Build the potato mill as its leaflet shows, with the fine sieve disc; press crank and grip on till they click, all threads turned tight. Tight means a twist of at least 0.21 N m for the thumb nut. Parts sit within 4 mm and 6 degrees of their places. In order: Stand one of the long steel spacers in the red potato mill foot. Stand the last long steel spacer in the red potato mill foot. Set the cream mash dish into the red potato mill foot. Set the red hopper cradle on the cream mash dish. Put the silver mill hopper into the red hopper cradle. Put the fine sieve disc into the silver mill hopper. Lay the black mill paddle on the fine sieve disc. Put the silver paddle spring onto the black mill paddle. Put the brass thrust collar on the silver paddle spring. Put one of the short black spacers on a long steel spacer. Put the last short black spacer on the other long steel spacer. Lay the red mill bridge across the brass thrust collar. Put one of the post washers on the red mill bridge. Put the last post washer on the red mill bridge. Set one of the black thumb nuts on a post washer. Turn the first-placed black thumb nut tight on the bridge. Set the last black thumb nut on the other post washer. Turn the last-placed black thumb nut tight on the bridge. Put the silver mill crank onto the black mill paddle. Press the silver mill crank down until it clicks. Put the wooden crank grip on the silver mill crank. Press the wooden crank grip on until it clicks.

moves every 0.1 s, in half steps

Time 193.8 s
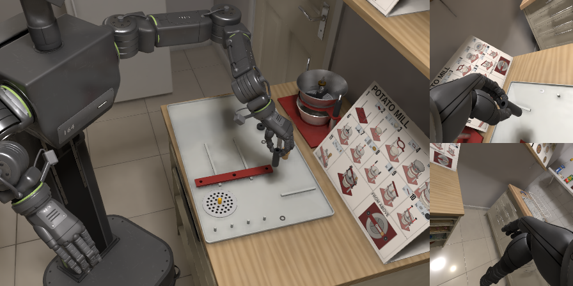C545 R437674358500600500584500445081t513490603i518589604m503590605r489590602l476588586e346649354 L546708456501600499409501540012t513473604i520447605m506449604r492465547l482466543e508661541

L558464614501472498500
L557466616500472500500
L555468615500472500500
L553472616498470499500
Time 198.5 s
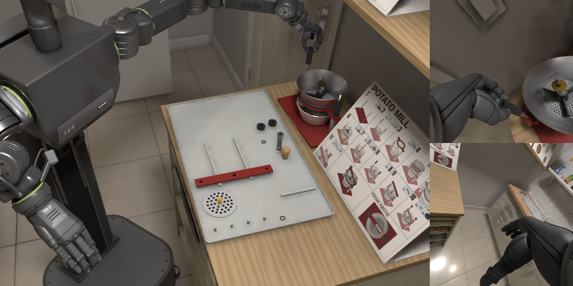C545 R437674358500600500584500445081t513490603i518589604m503590605r489590602l476588586e346649354 L583698562503600499405503468011t512472604i520448605m505449605r492464547l481465543e485655571

L499502498
L502502499
L500502500
L498502501
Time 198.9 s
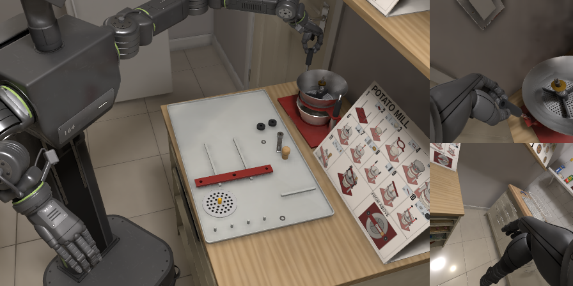C545 R437674358500600500584500445081t513490603i518589604m503590605r489590602l476588586e346649354 L583699562503600499405502468012t511472604i520448605m505449605r492464547l481465543e486655571

hold
L496500501
hold
Lt503485495
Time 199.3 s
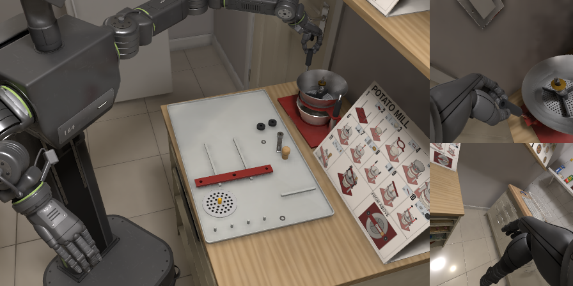C545 R437674358500600500584500445081t513490603i518589604m503590605r489590602l476588586e346649354 L583699562503600499405503468012t511472604i520448605m505449605r492464547l481465543e485655571

hold
hold
L498510499
L498526499502500501500
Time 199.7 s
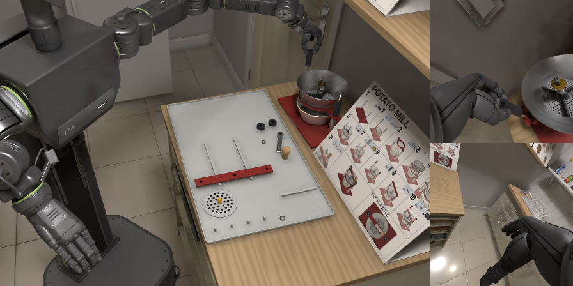C545 R437674358500600500584500445081t513490603i518589604m503590605r489590602l476588586e346649354 L583700562503600499405502468012t512473604i520448605m505449605r492464547l481465543e485655571

L498544499
L498554499
L498556499
L498550499
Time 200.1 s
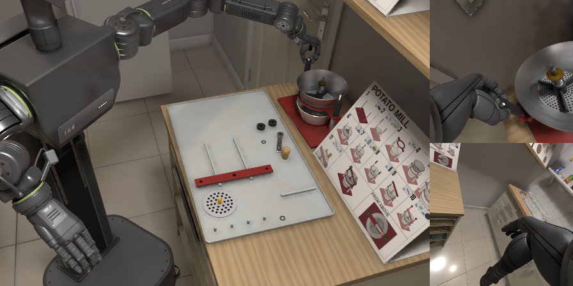C545 R437674358500600500584500445081t513490603i518589604m503590605r489590602l476588586e346649354 L583710562503600500405502468012t512473604i520448605m505449605r492464547l481465543e486656570

L498538499
L496526499
L496512501500500500500
L498504501
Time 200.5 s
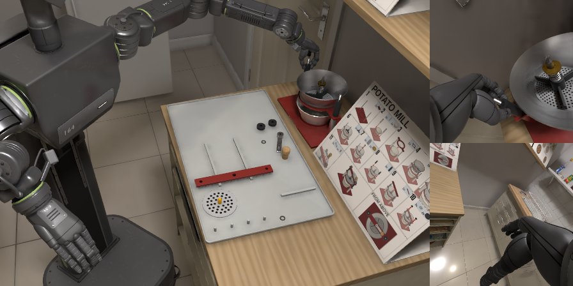C545 R437674358500600500584500445081t513490603i518589604m503590605r489590602l476588586e346649354 L583714562503600500405502468012t512473604i520448605m505449605r492464547l481465543e487657570

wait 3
L498500499t501492498i499505499m500503499
Lt500499500i500501500m500501500
Lt500501500i500499500m500499500
L498496501t500502500i500498500m500498500
L498478501t500502500i500498500m500497500
